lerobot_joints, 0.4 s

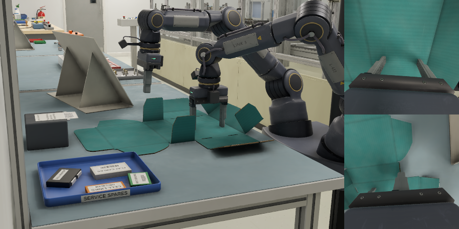R joints -12 46 3 45 -22 89 14, 621 -162 109, 7 0 -100, -2 -100 0, 0. L joints -19 43 20 83 -32 71 -41, 471 -9 15, 0 0 -100, -100 2 0, 87. Torso joints 389. Base. Camera 1065 1224 397, -35 -90 -25, -93 36 0
{"right_j1.pos": -11.7, "right_j2.pos": 46.3, "right_j3.pos": 2.5, "right_j4.pos": 45.4, "right_j5.pos": -22.1, "right_j6.pos": 88.7, "right_j7.pos": 14.3, "right_grip.pos": 0, "left_j1.pos": -18.5, "left_j2.pos": 42.9, "left_j3.pos": 20.5, "left_j4.pos": 83.3, "left_j5.pos": -31.9, "left_j6.pos": 71.3, "left_j7.pos": -41.3, "left_grip.pos": 79, "t1.pos": 389.2, "forward.pos": 0.0, "left.pos": 0.0, "turn_left.pos": 0.0}

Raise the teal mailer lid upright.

{"right_j1.pos": -9.0, "right_j2.pos": 50.2, "right_j3.pos": 2.5, "right_j4.pos": 49.9, "right_j5.pos": -23.8, "right_j6.pos": 76.0, "right_j7.pos": 15.1, "right_grip.pos": 0, "left_j1.pos": -18.3, "left_j2.pos": 43.3, "left_j3.pos": 20.1, "left_j4.pos": 84.4, "left_j5.pos": -32.3, "left_j6.pos": 69.9, "left_j7.pos": -40.8, "left_grip.pos": 80, "t1.pos": 389.3, "forward.pos": 0.0, "left.pos": 0.0, "turn_left.pos": 0.0}
